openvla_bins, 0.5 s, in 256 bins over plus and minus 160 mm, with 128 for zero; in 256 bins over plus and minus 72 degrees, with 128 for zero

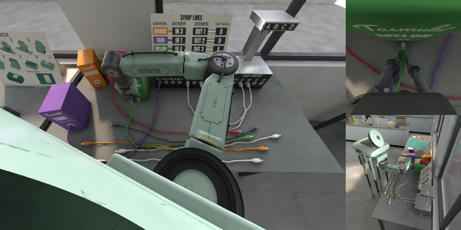R -206 -90 635, 1 35 94, 100 1 -1, 15. Base. Head 24 57. Camera 548, 0 -55 -84

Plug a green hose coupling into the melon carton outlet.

128 120 133 128 128 128 19 128 128 128 128 128
